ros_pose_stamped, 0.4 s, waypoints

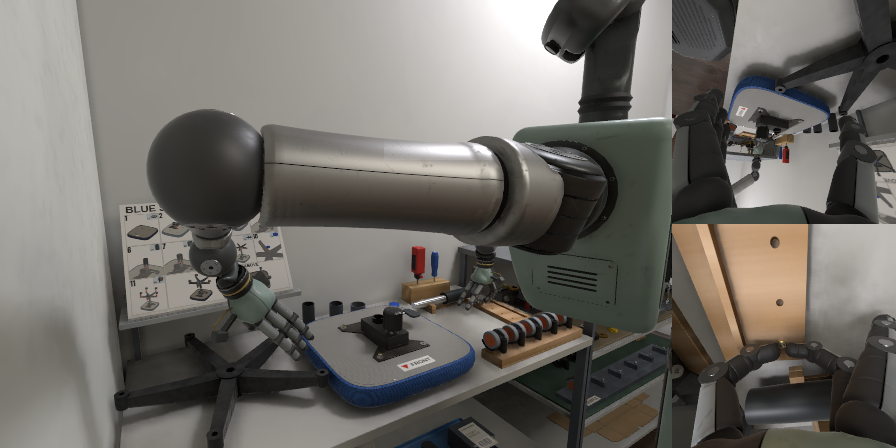R 477 -647 21, -1 0 -100, 38 92 0, 4, tips 0 -13 129, 23 96 135, 0 9 131, -23 97 134. L 523 290 223, 7 -54 -84, 99 13 0, 126, tips 0 76 145, 23 -74 147, 0 -74 147, -23 -74 147. Base. Camera -57 690 568, 69 -70 -17, -71 -70 -2
right_pose: {position: {x: 0.4771, y: -0.6469, z: 0.0215}, orientation: {x: -0.196, y: -0.981, z: 0.000, w: 0.003}}
right_gripper: {position: 0.0043}
right_thumb: {thumb_x: 0.0000, thumb_y: -0.0131, thumb_z: 0.1293}
right_index: {index_x: 0.0230, index_y: 0.0963, index_z: 0.1347}
right_middle: {middle_x: 0.0000, middle_y: 0.0089, middle_z: 0.1310}
right_ring: {ring_x: -0.0230, ring_y: 0.0971, ring_z: 0.1340}
left_pose: {position: {x: 0.5230, y: 0.2896, z: 0.2232}, orientation: {x: 0.630, y: 0.722, z: -0.189, w: 0.213}}
left_gripper: {position: 0.1261}
left_thumb: {thumb_x: 0.0000, thumb_y: 0.0757, thumb_z: 0.1449}
left_index: {index_x: 0.0230, index_y: -0.0740, index_z: 0.1466}
left_middle: {middle_x: 0.0000, middle_y: -0.0740, middle_z: 0.1466}
left_ring: {ring_x: -0.0230, ring_y: -0.0740, ring_z: 0.1466}
base: {forward: 0.0000, left: 0.0000, turn_left: 0.000}

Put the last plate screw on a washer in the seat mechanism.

right_pose: {position: {x: 0.4775, y: -0.6467, z: 0.0232}, orientation: {x: -0.196, y: -0.981, z: 0.000, w: 0.003}}
right_gripper: {position: 0.0000}
right_thumb: {thumb_x: 0.0000, thumb_y: -0.0103, thumb_z: 0.1281}
right_index: {index_x: 0.0230, index_y: 0.0913, index_z: 0.1379}
right_middle: {middle_x: 0.0000, middle_y: 0.0050, middle_z: 0.1296}
right_ring: {ring_x: -0.0230, ring_y: 0.0919, ring_z: 0.1377}
left_pose: {position: {x: 0.5231, y: 0.2893, z: 0.2233}, orientation: {x: 0.630, y: 0.722, z: -0.189, w: 0.213}}
base: {forward: 0.0001, left: 0.0000, turn_left: 0.000}
